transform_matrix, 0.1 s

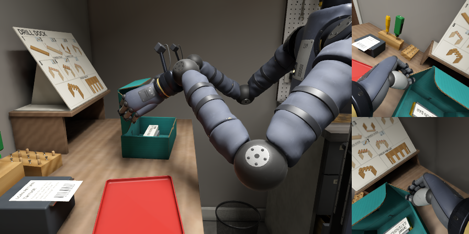R 646 -160 152, 44 67 -59, 77 -63 -13, 0, tips 15 40 125, 21 53 125, 4 53 126, -12 53 121, -27 50 109. L 623 123 152, 55 -59 -59, -66 -74 13, 0, tips 15 -40 124, 21 -54 125, 4 -54 125, -12 -55 121, -28 -51 109. Base. Camera 333 834 339, 19 -94 -27, -98 -20 0
right matrix: 0.458 0.770 0.445 0.646 0.399 -0.625 0.671 -0.160 0.795 -0.130 -0.593 0.152; gripper: 0.000; thumb: 0.015 0.040 0.125; index: 0.021 0.053 0.125; middle: 0.004 0.053 0.126; ring: -0.012 0.053 0.121; little: -0.027 0.050 0.109
left matrix: 0.515 -0.660 0.546 0.623 -0.321 -0.740 -0.591 0.123 0.794 0.129 -0.593 0.152; gripper: 0.000; thumb: 0.015 -0.040 0.124; index: 0.021 -0.054 0.125; middle: 0.004 -0.054 0.125; ring: -0.012 -0.055 0.121; little: -0.028 -0.051 0.109
base: 0.000 0.000 0.000

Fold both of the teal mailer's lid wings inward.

right matrix: 0.561 0.668 0.489 0.639 0.283 -0.709 0.645 -0.148 0.778 -0.224 -0.587 0.152; thumb: 0.016 0.055 0.119; index: 0.021 0.048 0.122; middle: 0.005 0.048 0.123; ring: -0.012 0.051 0.120; little: -0.027 0.051 0.109
left matrix: 0.598 -0.548 0.585 0.618 -0.190 -0.806 -0.561 0.109 0.779 0.224 -0.586 0.152; thumb: 0.017 -0.053 0.119; index: 0.020 -0.047 0.123; middle: 0.004 -0.051 0.123; ring: -0.012 -0.052 0.121
